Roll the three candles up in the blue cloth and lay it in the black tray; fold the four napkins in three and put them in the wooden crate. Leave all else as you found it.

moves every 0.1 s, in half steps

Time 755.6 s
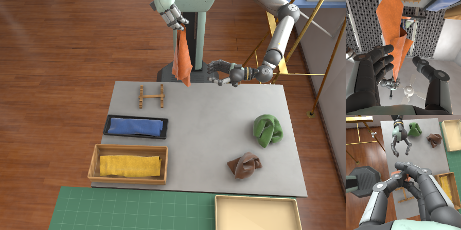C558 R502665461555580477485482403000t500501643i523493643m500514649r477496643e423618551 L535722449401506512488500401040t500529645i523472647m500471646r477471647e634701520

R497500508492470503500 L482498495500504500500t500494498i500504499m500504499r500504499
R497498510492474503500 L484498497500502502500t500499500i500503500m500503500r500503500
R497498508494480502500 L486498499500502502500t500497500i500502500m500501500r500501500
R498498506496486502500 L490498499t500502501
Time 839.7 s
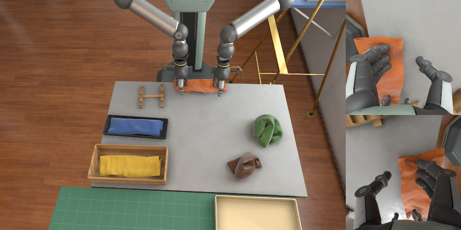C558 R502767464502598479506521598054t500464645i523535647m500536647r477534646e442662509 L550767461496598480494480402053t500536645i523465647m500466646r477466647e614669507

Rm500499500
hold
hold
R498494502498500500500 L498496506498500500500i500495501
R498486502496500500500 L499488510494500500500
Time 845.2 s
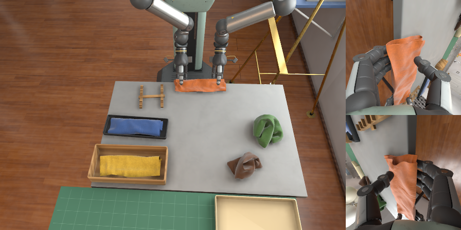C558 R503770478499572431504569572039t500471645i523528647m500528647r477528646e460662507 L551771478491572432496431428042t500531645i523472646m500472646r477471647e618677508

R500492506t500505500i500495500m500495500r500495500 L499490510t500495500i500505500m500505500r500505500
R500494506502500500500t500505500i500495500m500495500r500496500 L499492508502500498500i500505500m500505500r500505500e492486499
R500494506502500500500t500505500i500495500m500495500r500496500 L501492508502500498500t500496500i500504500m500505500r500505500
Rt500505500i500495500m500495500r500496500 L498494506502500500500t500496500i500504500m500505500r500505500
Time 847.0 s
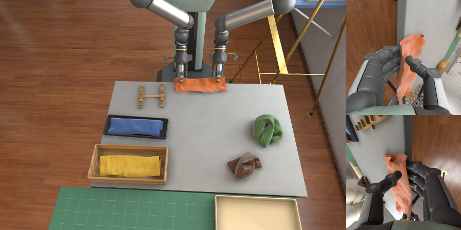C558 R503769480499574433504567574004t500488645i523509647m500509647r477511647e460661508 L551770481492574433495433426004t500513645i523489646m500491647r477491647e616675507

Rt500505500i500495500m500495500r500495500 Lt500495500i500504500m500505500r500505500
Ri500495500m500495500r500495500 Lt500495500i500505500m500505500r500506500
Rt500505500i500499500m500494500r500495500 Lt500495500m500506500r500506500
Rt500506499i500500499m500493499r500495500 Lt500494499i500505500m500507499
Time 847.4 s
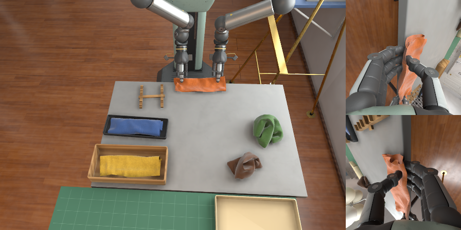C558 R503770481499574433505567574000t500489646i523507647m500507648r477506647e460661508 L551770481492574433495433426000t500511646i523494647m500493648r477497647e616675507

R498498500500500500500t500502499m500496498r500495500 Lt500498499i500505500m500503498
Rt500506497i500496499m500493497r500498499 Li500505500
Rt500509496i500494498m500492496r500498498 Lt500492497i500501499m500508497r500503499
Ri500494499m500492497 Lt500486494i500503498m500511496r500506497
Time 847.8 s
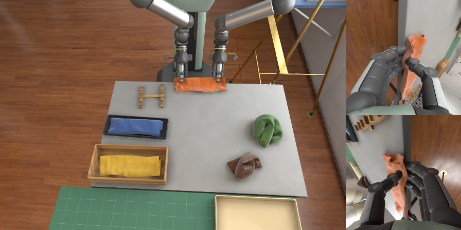C558 R503769481499574433505567574000t500490646i523506647m500507648r477502646e460661508 L551770481492574433495433426000t500510646i523498647m500492648r477500647e616675507

Lt500481491i500505497m500514495r500509496
Li500505497m500515494r500508496
Lt500482491
Rr500499500
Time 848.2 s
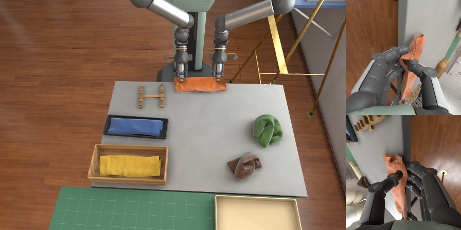C558 R503769481499574433505567574000t500490646i523506647m500508649r477502646e460661508 L551770481492574433495433426000t500508645i523503643m500491649r477503645e616675507

L500498502
hold
L500500502
hold
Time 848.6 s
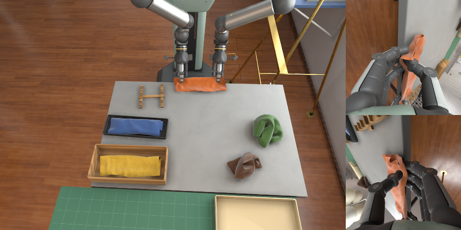C558 R503769481499574433505567574000t500490646i523506647m500508649r477503646e460661508 L551770481492574433495433426000t500508645i523503643m500491649r477503645e616675507

L500498502
hold
R498496500500500500500 L498494502
R500492500 L496490502502500500500
R500484502502500500500 L494482502
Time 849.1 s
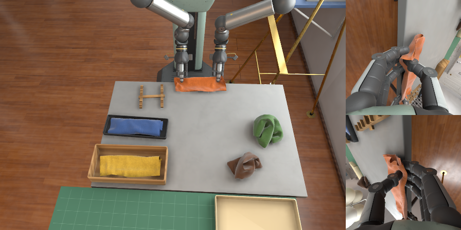C558 R503769481499574433505567574000t500490646i523503647m500508649r477503646e460660508 L551769481492574434495433426000t500508645i523503643m500491649r477504645e616674507

R500478506504498500500 L494476500504498500500
R500472504504498498500t500509496i500498499m500491496r500498499 L494472498506498500500
R500470498506500498500t500510496m500490496 L496466494506500500500
R500466496508500497500t500511495i500498499r500497499 L497466492506500500500r500503498
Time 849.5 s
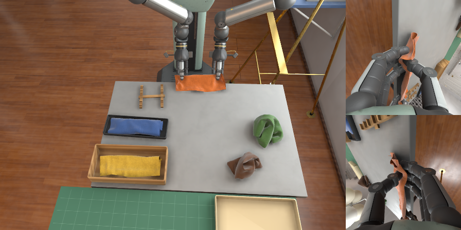C558 R504763481500577436505564576000t500490646i523501646m500508648r477502646e455656509 L550763480492577437495436423000t500507645i523503643m500490650r477505644e617669509

R498466494508498499500t500512495i500498499m500489496 L497466492506500500500
R498468494506498500500t500513494r500497498 L495466492506500500500
R498470494506500498500i500498498m500488495r500497498 L495468492506500502500
R498474496504500498500t500514494i500498499m500487495e479482511 L497474492506500502500
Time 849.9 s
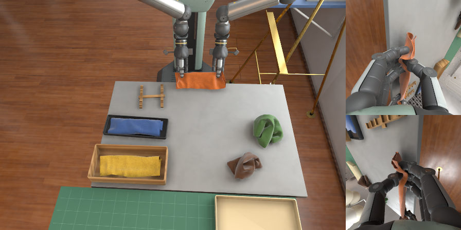C558 R503757479501580440505560580000t500491646i523500645m500508649r477501645e448651512 L550757478492580440495440420000t500507645i523503643m500490650r477505644e620665512

R498482498t500515493i500498499r500497499 L500480496
R498488500502500500500i500498499m500486494 L500488498502502500500
Rt500516492i500498499m500485494r500496498
Ri500498499
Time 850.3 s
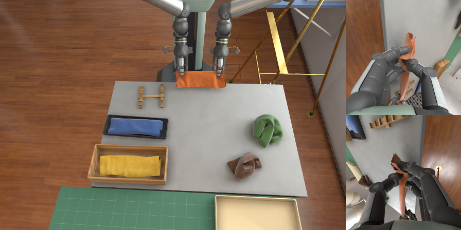C558 R503754479501581441505559581000t500492645i523498644m500509649r477500645e446649513 L550754477491581442495441419000t500507645i523503643m500490650r477505644e622663514

Rt500517491r500496498
hold
Rm500484493
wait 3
R498496500 L498496502
R496488496 L496488498e492490501
R492480493502500500500 L490478493502500500500e492482503
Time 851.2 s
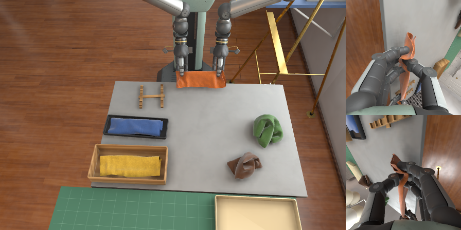C558 R503753478501581441505559581000t500492645i523497643m500509649r477499644e446649514 L550753477491581442495441419000t500507645i523503643m500490650r477505644e621662514

R487468489504500500500 L485468487504500500500e492480503
R483458481504500498500 L481460481504498500500e488478501
R481450477504500498500 L479452477504498500500e488472503
R476448475506500500500 L474448476506500500500
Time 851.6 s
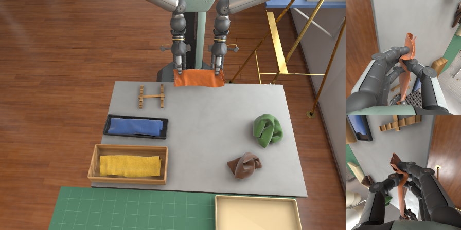C558 R500745474502583444505556583000t500492645i523497643m500509649r477499644e438645518 L546746472492583444495444417000t500507645i523503643m500490650r477505644e619657514

R474448474506500500500 L470450474506500502500
R470456472506500500500 L468456472506500502500
R464464470 L464464470504500500500
R460468468504500500500 L458468469502500500500
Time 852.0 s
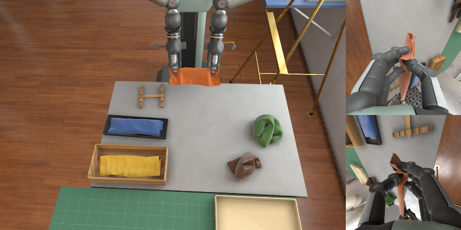C558 R494736468502585447505553585000t500492645i523497643m500509649r477498644e428642523 L539736466491585448495448415000t500506645i523503643m500490650r477505644e613652514

R454474469 L454472467502500500500
R452478467502500500500e463500518 L452476467502500500500
R450480467504500500500 L452478467504500500500
R452478467 L452478467
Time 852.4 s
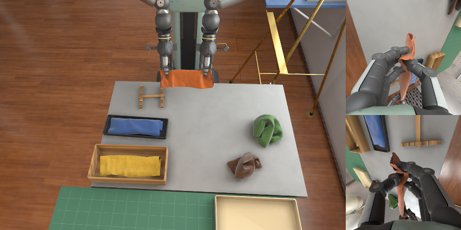C558 R483731460502586450505550586000t500493645i523497643m500509649r477498644e420642527 L529731458492587451495450413000t500506645i523503643m500490650r477506644e603650510

R452478467502500500500 L452478467502500500500
R452478469502500500500 L454480469502500500500e445490489
R456480471504500500500 L456480471502500500500
R462482474 L460482474502500500500
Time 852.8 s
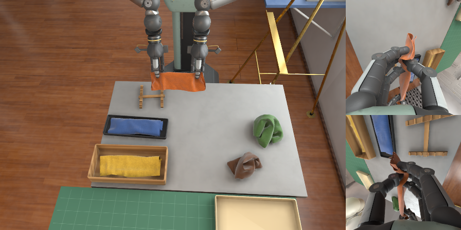C558 R474727454503587451505548587000t500493645i523497643m500509649r477498644e414643530 L520728452492588452495452412000t500506645i523503643m500490650r477506644e592648508

R471486480 L471484480
R479490487 L481488485
R490492495500500500500 L492494495
R498496500
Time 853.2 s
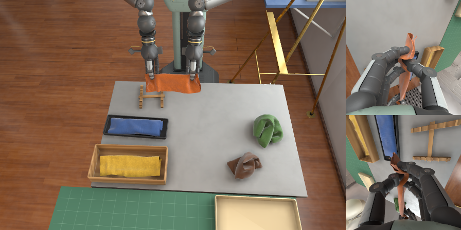C558 R468725449503588452505547588000t500493645i523497643m500510649r477498644e412644531 L513725447492588453495453412000t500506645i523503643m500490650r477506644e586647507

R502498502 L502498502
hold
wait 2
R502498502
L504498502
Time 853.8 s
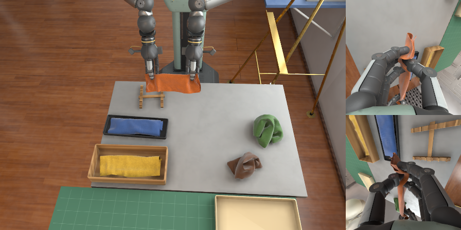C558 R468725449503588452505547588000t500493645i523497643m500510649r477498644e412644531 L513725447492588453495453412000t500506645i523503643m500490650r477506644e586647507

hold
R502498502
hold
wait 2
B502499500
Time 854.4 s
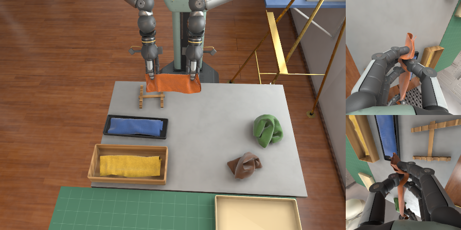C558 R468725449503588452505547588000t500493645i523497643m500510649r477498644e412644531 L514725447492588453495453412000t500506645i523503643m500490650r477506644e586647507

B507496500
B515492500
R498502498502500500500 L500502498502500500500 B523487501
L498502498 B530482501
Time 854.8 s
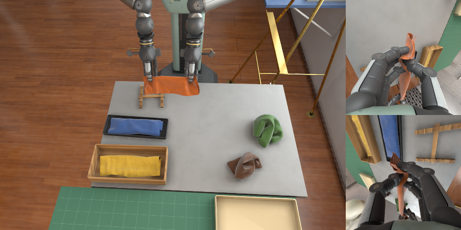C558 R465724444503588453505547588000t500493645i523497643m500510649r477498644e409644525 L511725442492588453495453412000t500506645i523503643m500490650r477506644e583648501

B536479501
B542476500
B547473500
B550471501
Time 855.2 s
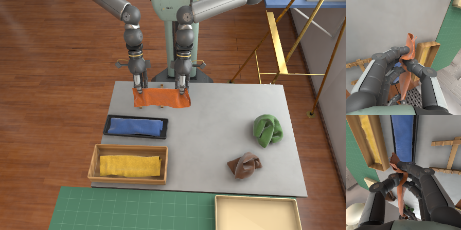C558 R454725426503588453505547588000t500493645i523497643m500510649r477498644e398644508 L499725425492588454495453412000t500506645i523503643m500490650r477506644e572648484

B553470501
B554469501
B554469501
B554469501
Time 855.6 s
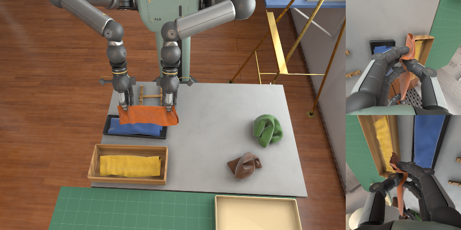C558 R439725404503588453505547588000t500493645i523497643m500510649r477498644e383644485 L485726402492588454495453412000t500506645i523503643m500490650r477506644e557647462

B552470501
B548472501
B544475501
B539478500
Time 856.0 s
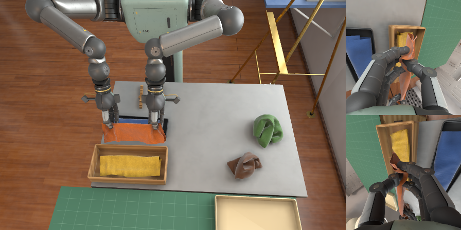C558 R426725383503588453504547588000t500493645i523497643m500510649r477498644e370644464 L471726381493588454495453412000t500506645i523503643m500490650r477506644e544647442

B532482500
B526485500
B519489501
B511494501
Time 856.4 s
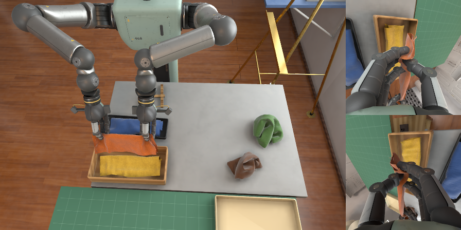C558 R419725371503588453504547588000t500493645i523497643m500510649r477498644e362644453 L464725370493588454496453412000t500506645i523503643m500490650r477506644e537647430

hold
hold
hold
hold
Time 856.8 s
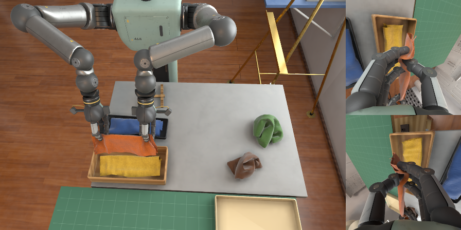C558 R419724371503588453504547588000t500493645i523497643m500510649r477498644e362644452 L465725370492588454496453412000t500506645i523503643m500490650r477506644e537647430

hold
hold
hold
hold
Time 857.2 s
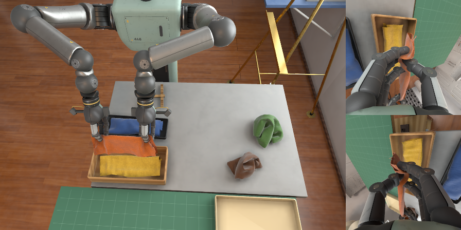C558 R418725370503588453504547588000t500493645i523497643m500510649r477498644e362644452 L464726369493588454496453412000t500506645i523503643m500490650r477506644e536647429

hold
hold
R502504496 L502504496
R501510488 L501510490
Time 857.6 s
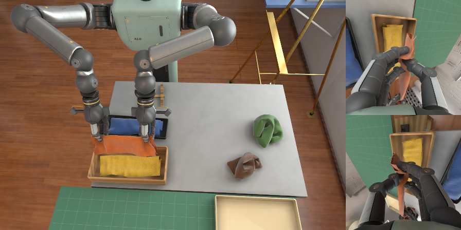C558 R419725370503588453504547588000t500493645i523497643m500510649r477498644e362644451 L464726369493588454496453412000t500506645i523503643m500490650r477506644e536648429

R501514482 L501514482
R501518476 L501518478
R502520472498502500500 L501522474500502500500
R502524470 L502524472
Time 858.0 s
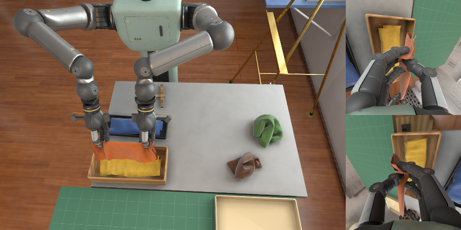C558 R419730365503588453505547588000t500493645i523497643m500510649r477498644e365647448 L464730364492589454495454412000t500506645i523503643m500490650r477506644e535651427

R500526472 L502526472498502500500
R501528474500502500500 L501528474
R501530480 L501532482500500500500
R501536486502500500500 L501536488502500500500
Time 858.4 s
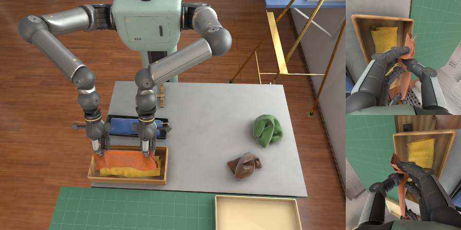C558 R418736358502588453506547588000t500493645i523497643m500510649r477498644e367651444 L464737358492588454495454412000t500506645i523503643m500490650r477506644e533655425

R502538492 L502538492
R500538496502500500500 L502540494502500500500
R500536498502500500500 L500536496
R500532498502500500500e511516487 L500532498502500500500
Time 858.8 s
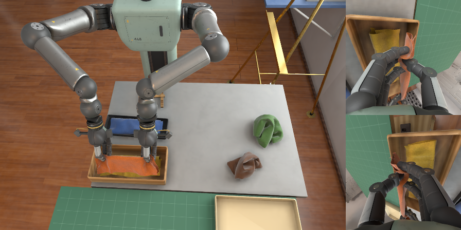C558 R418745357502589455505545589000t500493645i523497643m500510649r477498644e369655441 L464745356492589456494455411000t500506645i523503643m500490650r477506644e531660423

R500526498 L502526500
R502516500 L502518500
R502508502 L502506500
L502500502
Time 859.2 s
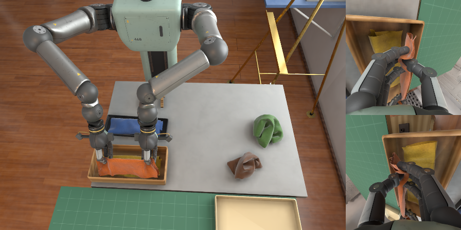C558 R418749356502589455506544589000t500493645i523497643m500510649r477498644e370657439 L464750355492590456494456410000t500506645i523503643m500490650r477506644e531663422

hold
hold
hold
R502500502502500500500 L500502504502500500500
R502504504504500500500 L500504506504500500500
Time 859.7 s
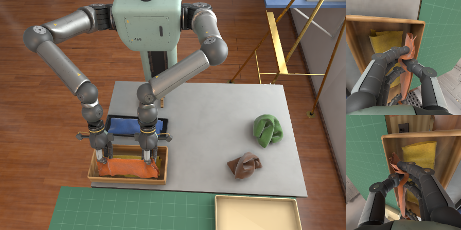C558 R418750356502590456506544590000t500493645i523497643m500510649r477498644e370657439 L464750356492590457494457410000t500506645i523503643m500490650r477506644e531663422

R500508508506500500500 L500508508506500502500
R500510508508500500500 L500512508508500502500
R500512508510500499500 L502516508510500499500
R501514510510500499500 L503516510510500499500
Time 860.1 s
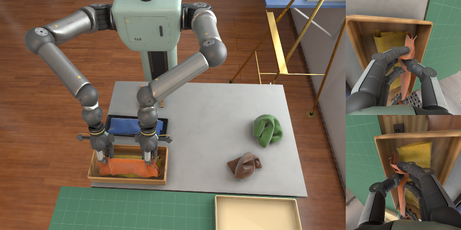C558 R419753358503593462506538593000t500493645i523497643m500510649r477498644e371658438 L464754357492593463494463407000t500506645i523503643m500490650r477506644e530665422

R501514510510502499500 L501514510510500499500
R501514510512502499500 L501514512510500499500
R503512510512500497500 L503512510512500499500
R503512510512500499500 L503512510512500499500
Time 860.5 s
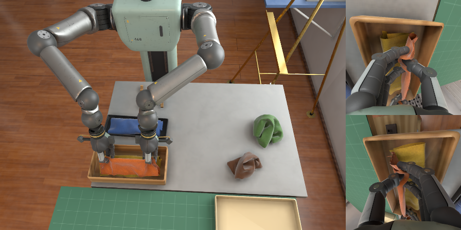C558 R419756360504595470507529595000t500493645i523497643m500510649r477498644e373660437 L464757359493595471494471405000t500506645i523503643m500490650r477506644e528667421

R500510508512500499500 L500510508512500499500
R500510508512500499500 L502510508512500499500
R500510506512500499500 L502510506512500499500
R502510506512500499500 L502510506512500499500
